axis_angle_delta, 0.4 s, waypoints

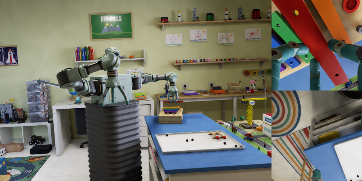R 443 -274 331, 0 0 -100, 0 100 0, 142, tips 0 -82 147, 71 41 147, -71 41 147. L 7 713 168, 1 -1 -100, -58 81 -1, 31, tips 0 29 146, 16 -13 144, -16 -13 143. Base. Camera 1637 -1097 557, -77 63 -11, 64 77 -5

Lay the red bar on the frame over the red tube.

right position: 0.0 0.0 0.0; rotation: 0.68 -0.73 -0.09 0.1
left position: -6.8 6.1 -2.4; rotation: 0.19 0.13 0.97 1.5; gripper: 1.6; thumb: 0.0 -1.2 -0.4; index: -0.4 0.7 -0.3; middle: 0.3 0.7 -0.2
base: 0.0 0.0 0.0
